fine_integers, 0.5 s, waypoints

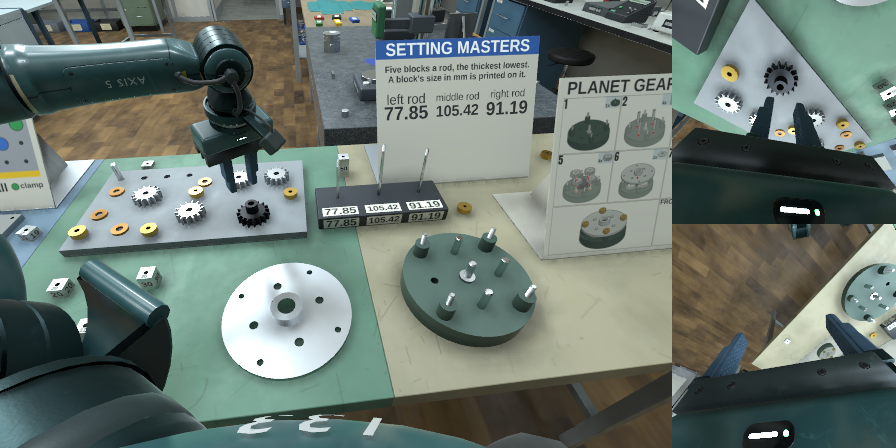R 382 -291 334, 0 0 -100, 0 100 0, 110. L 414 419 113, 7 18 -98, -93 36 0, 29. Base. Head 30 43. Camera 100 42 443, 63 37 -69, 51 -86 0
38208,-29113,33442,2,31414,17,11000,41411,41875,11323,-16791,24513,1664,2852,0,0,0,5323,7555

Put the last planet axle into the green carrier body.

38211,-29121,33436,2,31414,3,11000,38961,61165,11317,-16737,24262,1989,2852,-13,6,1,5311,7554
